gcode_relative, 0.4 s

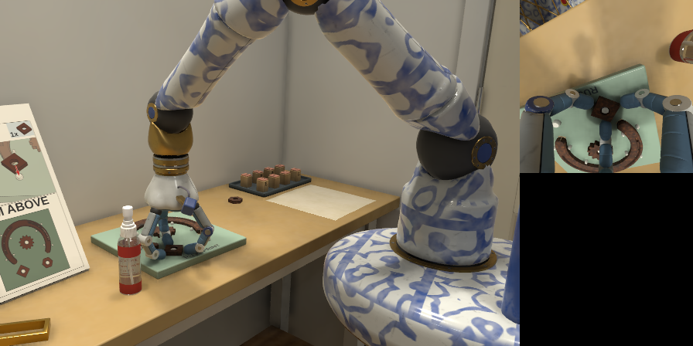R 485 138 15, 0 0 -100, 90 43 0, 40, tips 0 -28 132, 26 14 132, -24 12 132. Base. Camera -24 780 383, 45 -85 -26, -88 -48 3

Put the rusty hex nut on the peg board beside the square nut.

G91 G1 X0.6 Y-1.2 Z8.9 A0.0 B0.0 C0.0 S40.8
